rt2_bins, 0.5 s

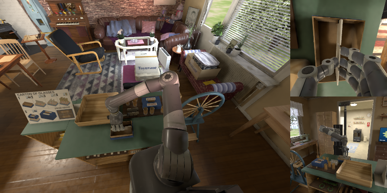R 459 224 84, -16 2 -99, -97 16 16, 0, tips 0 -11 175, 30 10 177, 0 10 177, -30 10 177. Base. Camera 31 133 914, 63 -20 -75, -29 -96 0

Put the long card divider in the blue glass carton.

0 128 128 118 128 128 128 255 128 128 128 128 128 128 128 128 128 128 128 128 128 128 128
